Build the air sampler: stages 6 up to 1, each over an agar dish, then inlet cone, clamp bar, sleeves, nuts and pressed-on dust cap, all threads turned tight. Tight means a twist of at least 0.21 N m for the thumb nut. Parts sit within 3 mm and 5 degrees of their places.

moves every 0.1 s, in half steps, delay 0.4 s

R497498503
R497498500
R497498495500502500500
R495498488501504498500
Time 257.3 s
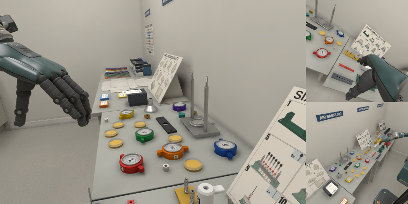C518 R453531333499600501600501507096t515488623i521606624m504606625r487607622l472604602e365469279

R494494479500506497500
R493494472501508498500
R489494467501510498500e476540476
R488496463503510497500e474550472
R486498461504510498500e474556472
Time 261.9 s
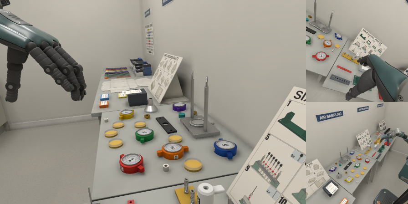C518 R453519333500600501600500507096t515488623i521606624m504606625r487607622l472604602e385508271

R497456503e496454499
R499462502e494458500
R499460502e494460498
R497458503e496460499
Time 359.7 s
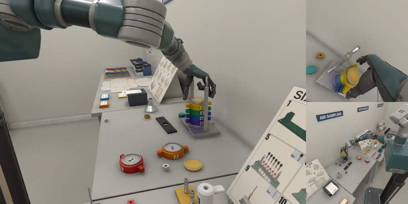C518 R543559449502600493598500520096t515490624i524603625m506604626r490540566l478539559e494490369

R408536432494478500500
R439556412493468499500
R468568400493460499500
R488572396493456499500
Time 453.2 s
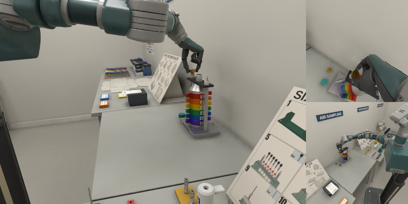C518 R540534466500600500598500521014t516527624i516566625m506545563r490543556l478542551e496488379

R497498500t493509500i506491500
Rt503512499i498488498l500500501
Rt511515498i492485496m500500501r500500501
Rt514511499i492488496
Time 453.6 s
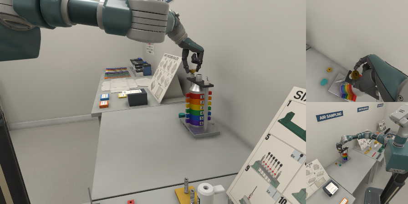C518 R540534466500600499598500521017t507525624i526568625m506545566r490542559l479541554e496488379

hold
Rt514510499
Rt514511497i493489495m500500501
Rt514512496i492489495l500500501
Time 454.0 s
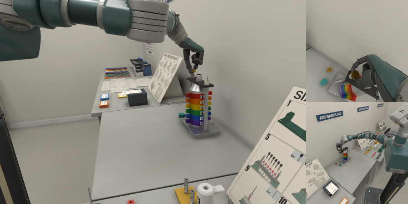C518 R540534466500600499598500521004t500533624i531559625m506545568r490542561l478541555e496488379

Rt514513496i491489495
Rt513515495i492488495r500500501
Rt512516495
Rt511517495i497486495
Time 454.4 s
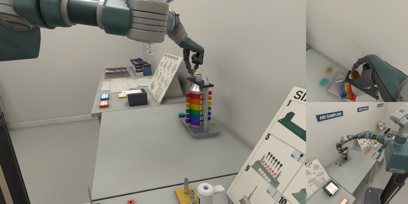C518 R540534466500600500598500521007t504530625i529560625m506545568r490542561l478541555e496488379

Rt505501500i497501500
Rt503499499i497503500
Rt502496499i499505500
Rt499497499i501504499
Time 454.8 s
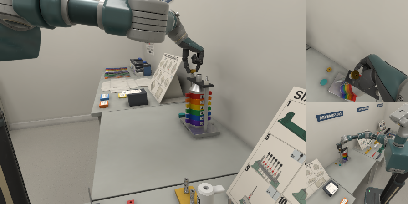C518 R540534466500600499598500521013t512527625i519564625m506545569r490542562l478541556e496488379

Rt492499500i508502500
Rt484503500i514497500
Rt482508500i516493500
Rt489509500i511492500
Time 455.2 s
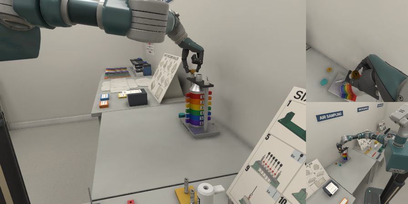C518 R540534466500600500598500521017t518525624i515568625m506545569r490542562l478541556e496488379

Rt499511500i502490499
Rt508514499i494486497
Rt512515498i491485495
Rt513510499i493489496
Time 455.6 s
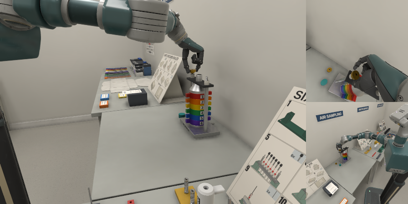C518 R540534466500600500598500521015t504525624i528567625m506545569r490542562l478541556e496488379

Rt513510498i493490496
Rt514510498i493490496
Rt514511497i492490495
Rt514513496i492489495
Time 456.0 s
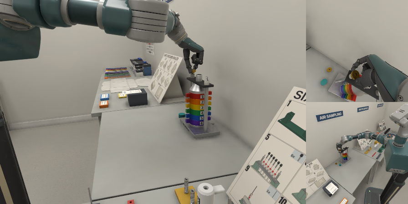C518 R540534466500600500598500521004t501533625i530559625m506545569r490542562l478541556e496488379

Rt514514495i493488495
Rt513516495i494487495
Rt512517495
Rt510518495
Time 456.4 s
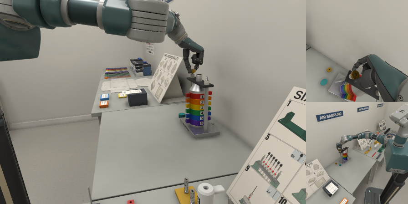C518 R540534466500600500598500521008t505530625i527561625m506545569r490542562l478541556e496488379

Rt504500499i497502500
Rt503497499i497505500
Rt502497499i499505500
Rt496499500i505503500
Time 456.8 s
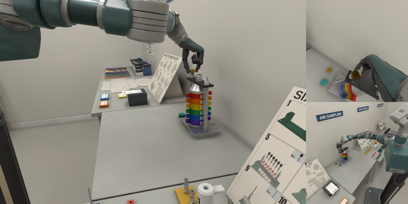C518 R540534466500600500598500521014t513526625i518565625m506545569r490542562l478541556e496488379

Rt487502500i512499500
Rt482506500i516494500
Rt485508500i514493500
Rt495510500i506491499
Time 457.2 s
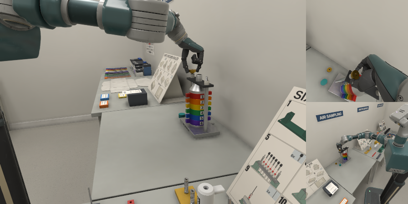C518 R540534466500600500598500521018t518524624i515569625m506545569r490542562l478541556e496488379

Rt505513499i497488497
Rt511515498i491485496
Rt514511499
hold
